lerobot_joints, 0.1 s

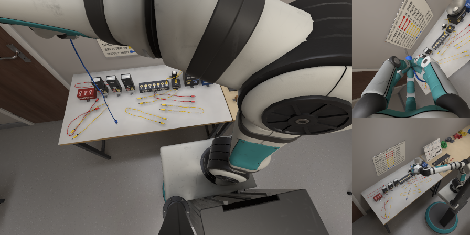R joints -64 1 91 -52 72 -83, 461 392 1509, 80 -7 -59, -53 35 -77, 6, tips 0 -9 144, 10 -4 145, 8 9 145, -8 9 144, -10 -3 145. Torso joints 816. Base. Camera 2 179 1741, 44 -8 -89, -17 -99 0
{"j1.pos": -64.0, "j2.pos": 1.4, "j3.pos": 90.6, "j4.pos": -52.4, "j5.pos": 72.1, "j6.pos": -83.1, "grip.pos": 4, "thumb_x.pos": 0.0, "thumb_y.pos": -8.7, "thumb_z.pos": 143.6, "index_x.pos": 9.9, "index_y.pos": -3.7, "index_z.pos": 144.7, "middle_x.pos": 8.4, "middle_y.pos": 9.5, "middle_z.pos": 145.1, "ring_x.pos": -8.1, "ring_y.pos": 8.7, "ring_z.pos": 144.4, "little_x.pos": -9.7, "little_y.pos": -3.4, "little_z.pos": 144.9, "t1.pos": 815.5, "forward.pos": 0.0, "left.pos": 0.0, "turn_left.pos": 0.0}

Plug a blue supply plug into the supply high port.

{"j1.pos": -63.9, "j2.pos": 1.2, "j3.pos": 90.8, "j4.pos": -52.3, "j5.pos": 72.0, "j6.pos": -83.2, "grip.pos": 12, "thumb_x.pos": 0.0, "thumb_y.pos": 11.2, "thumb_z.pos": 128.7, "index_x.pos": -20.0, "index_y.pos": 6.3, "index_z.pos": 117.9, "middle_x.pos": -12.5, "middle_y.pos": -16.5, "middle_z.pos": 118.1, "ring_x.pos": 11.9, "ring_y.pos": -16.3, "ring_z.pos": 118.3, "little_x.pos": 20.3, "little_y.pos": 6.6, "little_z.pos": 118.0, "t1.pos": 815.6, "forward.pos": 0.0, "left.pos": 0.0, "turn_left.pos": 0.0}
